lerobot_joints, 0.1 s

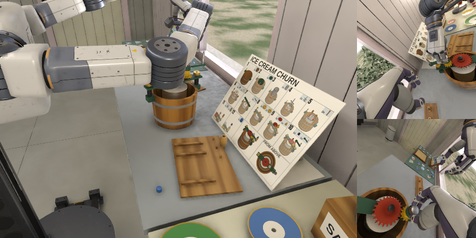R joints 86 16 -74 64 97 -70 -29, 646 14 1019, 0 -1 -100, 27 96 -1, 16, tips 14 32 124, 24 63 125, 6 63 125, -10 40 63, -21 39 58. L joints 103 26 -91 43 120 -74 -44, 719 182 1111, 0 0 -100, -49 87 0, 34, tips 15 -22 124, 24 -71 125, 6 -71 126, -10 -40 66, -22 -39 59. Torso joints 668. Base. Camera 168 -797 1341, 40 74 -53, 88 -47 0
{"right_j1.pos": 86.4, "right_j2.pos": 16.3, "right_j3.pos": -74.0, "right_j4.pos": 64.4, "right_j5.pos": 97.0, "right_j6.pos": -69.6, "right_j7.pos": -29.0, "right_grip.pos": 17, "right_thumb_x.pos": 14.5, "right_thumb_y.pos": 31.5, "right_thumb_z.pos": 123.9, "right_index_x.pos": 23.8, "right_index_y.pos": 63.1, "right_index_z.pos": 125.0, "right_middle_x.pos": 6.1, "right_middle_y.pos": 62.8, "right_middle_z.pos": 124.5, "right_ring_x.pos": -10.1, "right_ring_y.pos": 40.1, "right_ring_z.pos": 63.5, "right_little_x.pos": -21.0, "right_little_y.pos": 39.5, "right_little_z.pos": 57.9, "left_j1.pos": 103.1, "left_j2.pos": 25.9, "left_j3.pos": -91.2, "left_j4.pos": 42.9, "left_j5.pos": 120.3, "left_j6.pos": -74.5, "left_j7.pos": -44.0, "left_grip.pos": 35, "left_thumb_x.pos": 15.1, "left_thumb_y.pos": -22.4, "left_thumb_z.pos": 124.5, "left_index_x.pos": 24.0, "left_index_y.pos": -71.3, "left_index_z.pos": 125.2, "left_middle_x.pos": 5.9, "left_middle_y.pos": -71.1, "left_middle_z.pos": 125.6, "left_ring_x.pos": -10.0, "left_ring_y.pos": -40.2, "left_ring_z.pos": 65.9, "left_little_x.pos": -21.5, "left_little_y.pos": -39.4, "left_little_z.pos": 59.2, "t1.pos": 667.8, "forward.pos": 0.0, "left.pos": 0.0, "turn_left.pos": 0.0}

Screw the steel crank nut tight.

{"right_j1.pos": 89.0, "right_j2.pos": 20.2, "right_j3.pos": -80.2, "right_j4.pos": 76.9, "right_j5.pos": 81.5, "right_j6.pos": -62.6, "right_j7.pos": 8.5, "right_grip.pos": 2, "right_thumb_x.pos": 17.3, "right_thumb_y.pos": 52.5, "right_thumb_z.pos": 116.6, "right_index_x.pos": 21.8, "right_index_y.pos": 53.5, "right_index_z.pos": 122.1, "right_middle_x.pos": 6.0, "right_middle_y.pos": 54.4, "right_middle_z.pos": 121.1, "right_ring_x.pos": -10.1, "right_ring_y.pos": 40.1, "right_ring_z.pos": 61.5, "right_little_x.pos": -20.4, "right_little_y.pos": 39.8, "right_little_z.pos": 56.4, "left_j1.pos": 103.1, "left_j2.pos": 25.9, "left_j3.pos": -91.1, "left_j4.pos": 42.8, "left_j5.pos": 120.3, "left_j6.pos": -74.5, "left_j7.pos": -44.1, "left_grip.pos": 36, "left_thumb_x.pos": 15.2, "left_thumb_y.pos": -22.1, "left_thumb_z.pos": 124.5, "left_index_x.pos": 23.9, "left_index_y.pos": -71.5, "left_index_z.pos": 125.2, "left_middle_x.pos": 5.9, "left_middle_y.pos": -71.3, "left_middle_z.pos": 125.7, "left_ring_x.pos": -10.0, "left_ring_y.pos": -40.2, "left_ring_z.pos": 65.6, "left_little_x.pos": -21.0, "left_little_y.pos": -39.5, "left_little_z.pos": 58.7, "t1.pos": 667.6, "forward.pos": 0.0, "left.pos": 0.0, "turn_left.pos": 0.0}
